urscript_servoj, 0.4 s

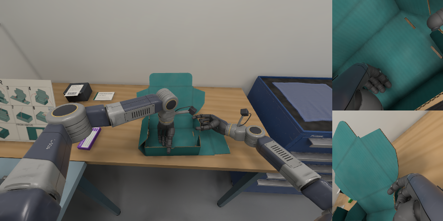R joints 69 55 -96 79 137 -39 8, 537 -147 87, -4 99 -11, 96 1 -26, 48, tips 15 4 124, 16 90 125, 7 43 74, -10 40 67, -21 39 59. L joints 8 79 -91 69 84 -88 59, 442 -16 34, -67 3 -75, -75 2 67, 65, tips 13 5 125, 21 -76 125, 4 -75 123, -12 -80 122, -28 -82 109. Torso joints 582. Base. Camera 112 -2 587, 71 0 -70, -1 -100 0
servoj([1.2060, 0.9661, -1.6779, 1.3816, 2.3998, -0.6852, 0.1435]) # right
rq_move(128) # right
set_thumb([0.015, 0.004, 0.124]) # right
set_index([0.016, 0.090, 0.125]) # right
set_middle([0.007, 0.043, 0.074]) # right
set_ring([-0.010, 0.040, 0.067]) # right
set_little([-0.021, 0.039, 0.059]) # right
servoj([0.1314, 1.3821, -1.5869, 1.1965, 1.4693, -1.5350, 1.0335]) # left
rq_move(81) # left
set_thumb([0.013, 0.005, 0.125]) # left
set_index([0.021, -0.076, 0.125]) # left
set_middle([0.004, -0.075, 0.123]) # left
set_ring([-0.012, -0.080, 0.122]) # left
set_little([-0.028, -0.082, 0.109]) # left
set_torso([0.582])
set_base([0.000, 0.000, 0.0000])

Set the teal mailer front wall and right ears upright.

servoj([1.3065, 0.9220, -1.7332, 1.4501, 2.3776, -0.6915, 0.1454]) # right
rq_move(132) # right
set_index([0.013, 0.087, 0.126]) # right
set_middle([0.006, 0.043, 0.074]) # right
servoj([0.1266, 1.3683, -1.5918, 1.1742, 1.4736, -1.5322, 1.0177]) # left
rq_move(121) # left
set_thumb([0.015, -0.013, 0.127]) # left
set_index([0.021, -0.078, 0.126]) # left
set_middle([0.004, -0.079, 0.124]) # left
set_ring([-0.012, -0.081, 0.122]) # left
set_torso([0.581])
set_base([0.000, 0.000, -0.0001])
